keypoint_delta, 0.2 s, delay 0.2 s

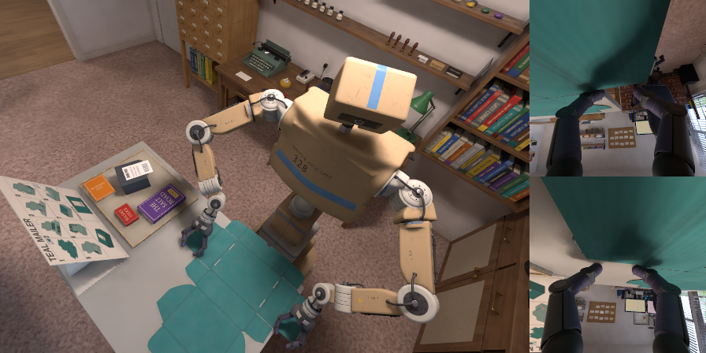R -156 1016 358, -41 71 -57, 84 4 -54, 44, tips 0 -31 146, 0 29 146. L 223 1020 53, -49 72 -50, 67 -5 -74, 42, tips 0 31 146, 0 -27 146. Base. Camera 1932, 12 79 59, 99 -15 0

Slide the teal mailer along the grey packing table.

R538502546496501503504503498t500500500i500502501 L534500542504499496495500506t500500500i500493501 B500500500
